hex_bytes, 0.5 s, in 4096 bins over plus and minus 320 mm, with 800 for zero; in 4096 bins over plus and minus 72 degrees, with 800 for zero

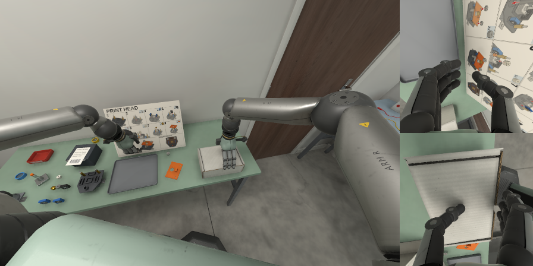R 137 616 401, 1 100 -7, 17 -7 -98, 65, tips 0 -12 145, 23 75 146, 0 72 147, -23 71 148. L -341 581 439, 8 93 36, -9 -35 93, 22, tips 0 20 145, 23 -19 147, 0 -19 147, -23 -19 147. Base. Camera 719, 0 74 68, 100 0 0

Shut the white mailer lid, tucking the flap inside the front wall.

8038028187EE7FD8009008008087FE800800800800800800800800800B9876B722763844815D41800800800800800800800800800800800800800800800
